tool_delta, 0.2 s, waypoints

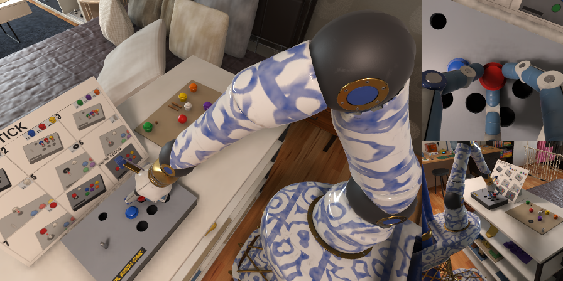R -173 609 290, -48 87 11, 65 26 71, 26, tips 0 -20 146, 18 11 146, -18 11 146. Base. Camera 1505, 2 79 62, 100 -3 0

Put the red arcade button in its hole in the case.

R498501505501501501485t500504499i495498498m505497498 B500500500
